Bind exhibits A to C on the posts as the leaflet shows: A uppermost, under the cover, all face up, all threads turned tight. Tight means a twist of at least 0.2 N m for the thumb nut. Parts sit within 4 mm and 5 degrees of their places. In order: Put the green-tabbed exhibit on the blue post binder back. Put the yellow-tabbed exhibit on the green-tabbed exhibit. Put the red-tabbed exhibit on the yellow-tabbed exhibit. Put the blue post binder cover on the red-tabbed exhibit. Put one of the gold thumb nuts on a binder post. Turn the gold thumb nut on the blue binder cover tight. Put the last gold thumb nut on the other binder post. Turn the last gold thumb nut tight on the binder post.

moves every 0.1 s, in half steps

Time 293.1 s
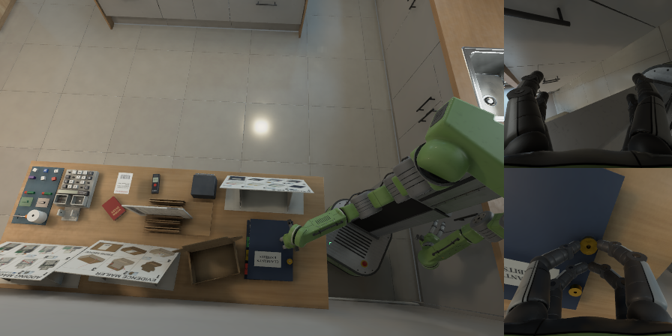C569 R546845284500600500599500512020t518483647i518520647m482507643r482492643e617775313 L743876302553557562468582452126t519574647i518426646m482426647r482574647e737774291

R481498504499624501500i500489496
R483498508500624500500i500488496m500501500
R486500511500624500500r500501500
R488500514500622500500t501508497i500487495m500498499r500502499
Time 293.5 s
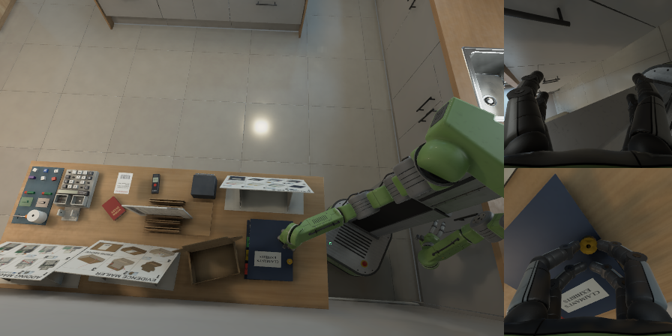C569 R543845285500600500571500430021t518483647i518519647m482509643r482491644e614774313 L743876302553557562468582452126t519574647i518426646m482426647r482574647e737774291

R492498518500624500500i500486495e497500503 Le499500499
R498498518500624500500m500498499r500502499
R501500518500624500500
R505500517500624500500
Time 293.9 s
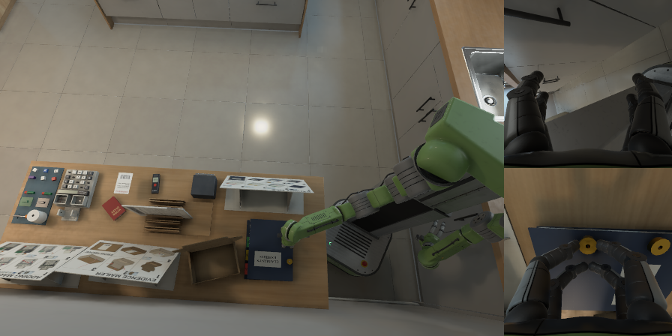C569 R541845289500600500490500401020t519482647i518519646m482508643r482492643e614773313 L743876302553557562468582452126t519574647i518426646m482426647r482574647e737774291

R511498517500624500500
R514498515499624501500
R517500512500624500500t500510497m500498500
R518500508500624500500
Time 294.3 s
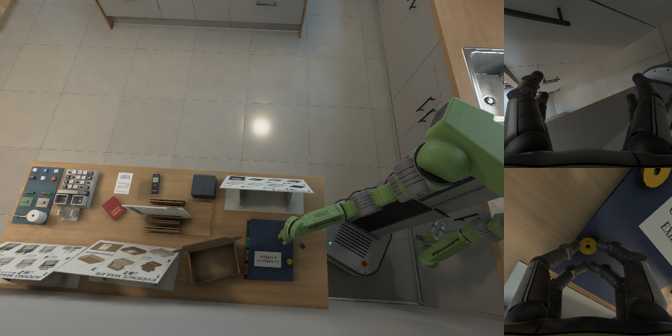C569 R544845292499600500416500446020t519482647i518519646m482507643r482492643e617771315 L743876302553557562468582452126t519574647i518426646m482426647r482574647e737774291

R520500503500622500500
R518498499499622501500t500509497i500487496m500500499
R520500495499624501500t500507497i500489497m500502501r500499501e515498505
R519500491500624500500t500506497i500491497m500504501r500497501e513496502
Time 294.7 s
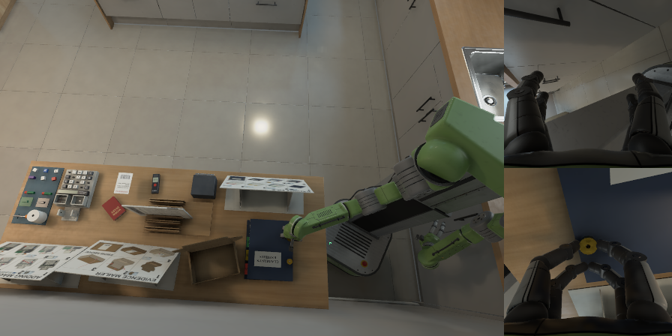C569 R547845292499600500402499521020t518483647i518519647m482507643r482492643e620770316 L743876302553557562468582452126t519574647i518426646m482426647r482574647e737774291

R516500488499624499500t500505498i500492498m500504502r500496502e508494500
R512500483499624499500i500492497e504492499
R508500482499624501500t500508497i500487495m500497499r500502499
R505500482500624500500t500509496i500484494m500494497r500506497
